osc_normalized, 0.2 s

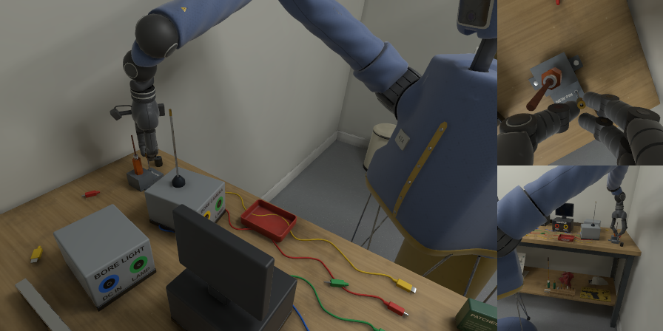R 889 -133 84, 7 -13 -99, 28 -95 14, 0, tips 0 -12 177, 15 13 178, -15 8 177. Base. Camera 715 666 552, -13 -83 -55, -99 13 3

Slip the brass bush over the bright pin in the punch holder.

[0.001, -0.001, -0.032, 0.000, 0.000, 0.000, 1.00, 0.000, 0.000, 0.000, 0.000, 0.000, 0.000, 0.000, 0.000, 0.000, 0.000, 0.000, 0.000]
